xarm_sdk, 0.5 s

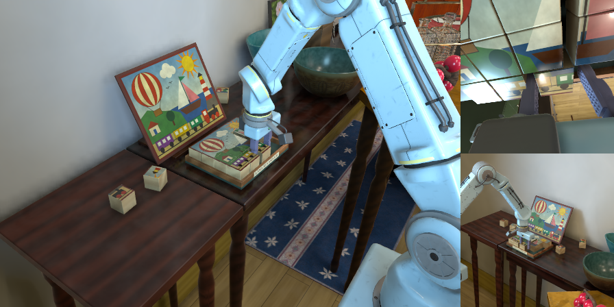R 516 -188 40, 0 1 -100, -2 -100 -1, 48. Base. Camera 104 513 595, 47 -68 -57, -82 -58 1
arm.set_servo_cartesian([515.5, -187.9, 40.1, -179.6, 0.0, -1.3])
arm.set_gripper_position(572)
base.move(0.0, 0.0, 0.0)

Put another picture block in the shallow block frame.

arm.set_servo_cartesian([517.3, -195.3, 84.3, -180.2, 0.8, 0.7])
base.move(0.1, 0.0, 0.0)
